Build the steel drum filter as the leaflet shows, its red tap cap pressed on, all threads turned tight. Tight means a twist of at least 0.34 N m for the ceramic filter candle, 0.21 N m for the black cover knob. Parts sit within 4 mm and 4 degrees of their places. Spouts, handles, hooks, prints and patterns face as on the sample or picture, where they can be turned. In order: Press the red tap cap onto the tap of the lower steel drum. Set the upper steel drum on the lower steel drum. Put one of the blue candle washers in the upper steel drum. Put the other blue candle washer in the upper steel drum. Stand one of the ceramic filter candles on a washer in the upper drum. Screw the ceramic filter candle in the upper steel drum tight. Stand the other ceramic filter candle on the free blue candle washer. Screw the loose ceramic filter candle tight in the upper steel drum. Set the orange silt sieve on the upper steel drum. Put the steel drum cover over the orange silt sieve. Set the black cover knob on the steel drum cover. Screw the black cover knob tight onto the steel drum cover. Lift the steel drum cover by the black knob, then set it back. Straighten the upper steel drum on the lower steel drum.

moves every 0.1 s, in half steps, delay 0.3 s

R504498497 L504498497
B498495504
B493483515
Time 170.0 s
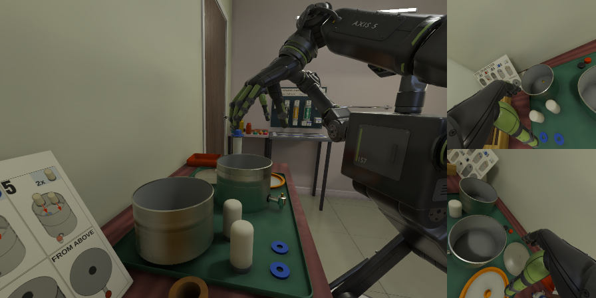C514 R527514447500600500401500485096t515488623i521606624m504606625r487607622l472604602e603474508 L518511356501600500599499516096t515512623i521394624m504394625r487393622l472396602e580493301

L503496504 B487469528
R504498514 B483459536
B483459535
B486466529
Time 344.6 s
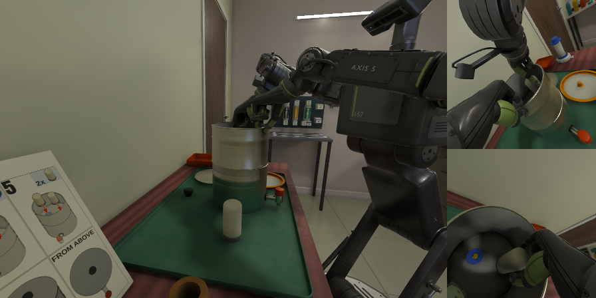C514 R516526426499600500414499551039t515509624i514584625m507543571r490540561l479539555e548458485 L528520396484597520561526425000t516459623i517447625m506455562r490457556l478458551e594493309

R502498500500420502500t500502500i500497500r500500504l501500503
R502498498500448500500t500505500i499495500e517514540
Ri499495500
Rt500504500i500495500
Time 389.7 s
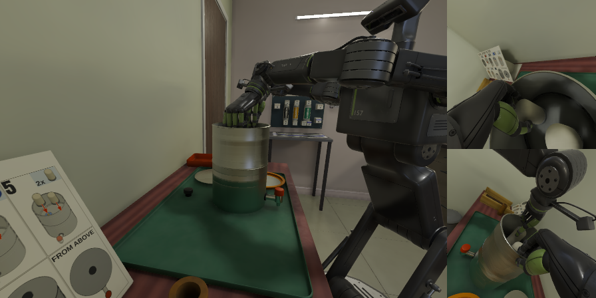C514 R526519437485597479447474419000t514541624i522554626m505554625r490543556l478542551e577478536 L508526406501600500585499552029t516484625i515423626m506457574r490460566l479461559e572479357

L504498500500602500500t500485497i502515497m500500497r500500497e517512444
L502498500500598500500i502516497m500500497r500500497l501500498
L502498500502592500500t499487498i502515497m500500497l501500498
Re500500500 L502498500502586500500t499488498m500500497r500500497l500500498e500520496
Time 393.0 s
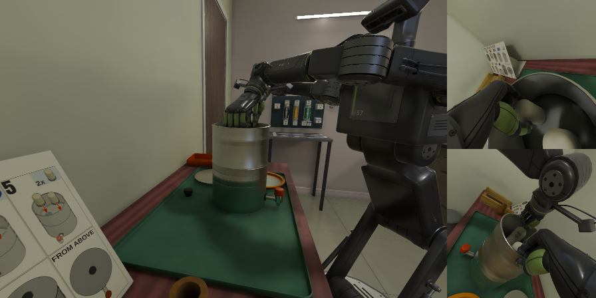C514 R526519437485597479447474419000t514541624i522553626m505554625r490543556l478542551e577478536 L508526406501600500576499565030t515485624i515423626m507457574r491460566l479461559e572477360

L502498498502600500500t500486498i502516497r500500497l501500497e516514422
L504498500502602500500t500487498i502514497m500500497
L504498500502600502500t499491499i501510498m500500497r500500497l501499497e515516450
L502498500502592502500t499493499i501509499m500500497r500500497
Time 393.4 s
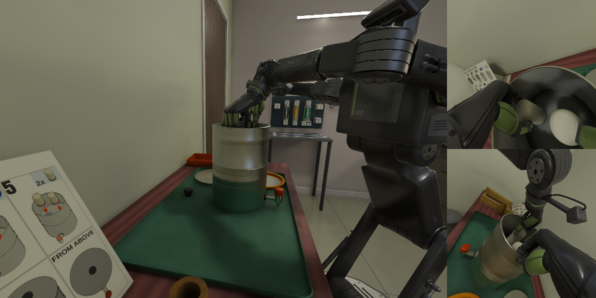C514 R526519437485597479447474419000t514541624i522553626m505554625r490543556l478542551e577478536 L508526406501600499598499522028t516484625i515425626m507457574r490460566l479461559e574478347

L502496500502586500500t499494499i501508499m500500497l500500498
L502498500500580500500t499495499m500500497r500500497l500500498
L502498500500574502500t499496499i501506499
L504496500502548502500t499498500i500502500m499500500r500499500l500499500
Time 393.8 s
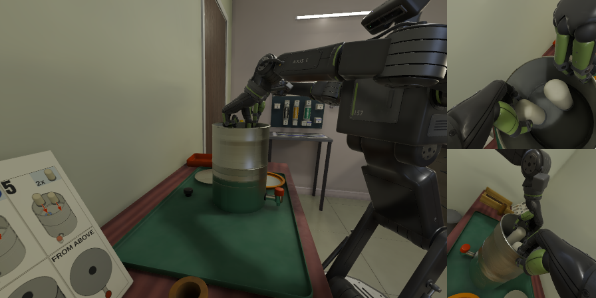C514 R526519437485597479447474419000t514541624i522553626m505554625r490543556l478542551e577478536 L508526406501600500587499451027t516483625i515425626m507457569r490460562l479460555e577481336

Lt500499500i500499500m500500502r500500502l500500501
L502496498500502500500t500502500i500496500
L502498498500496500500t500504500i500495500
L502498498500476500500t499507500i500491500m500500502r500500502l500500502
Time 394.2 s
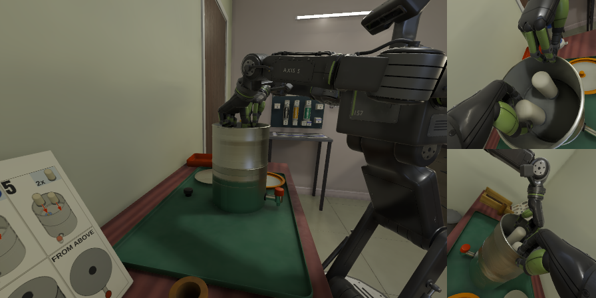C514 R526519437485597479447474419000t514541624i522553626m505554625r490543556l478542551e577478536 L508526407500600500553500415029t516485624i515426626m506457567r491460559l479460554e576488338

L504498498498450500500i500494500m500500504l501501503e508476482
Re498504500 L504498498498430500500t499502500m500500504r500500502
L502498498500422500500t500499500m500500503r500500502l500501502
L504502498500414500500m500500502l500500502e494498516
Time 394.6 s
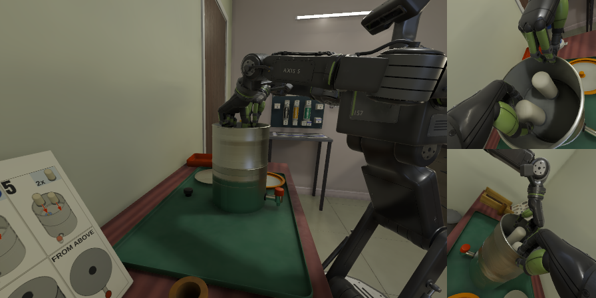C514 R526519437485597479447474419000t514541624i522553626m505554625r490543556l478542551e577478536 L508526407501600501558500419036t516489624i514420626m507457569r491460561l479460555e576487337

L502494500500406500500r499500502
L502498498502400500500
L502498498500398500500l500500501
L504498498500398500500r500500501
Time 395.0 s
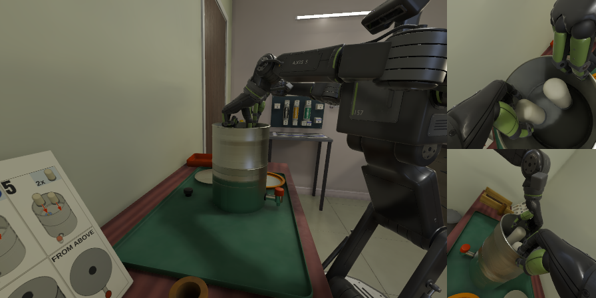C514 R526519437485597479447474419000t514541624i522553626m505554625r490543556l478542551e577479536 L508526406501600500593499462039t515491624i515416626m507457573r491460564l479461558e577482337

L504498500500408500500e486488586
L504498500498424500500t500496500i501505500
L504498498498458498500i501509500
Lt499496500i500504500
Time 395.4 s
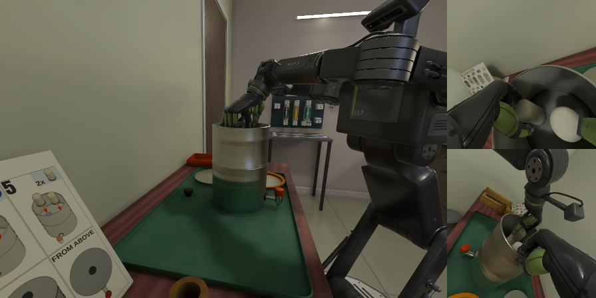C514 R526519437485597479447474419000t514541624i522553626m505554625r490543556l478542551e577479536 L508526406500600501594499535039t515490624i515416626m507457574r490460566l479461560e573480350

Lt500496500i500505500
L504498498500508500500
L502498500500530500500t500496500
L502498500502554500500t500500499
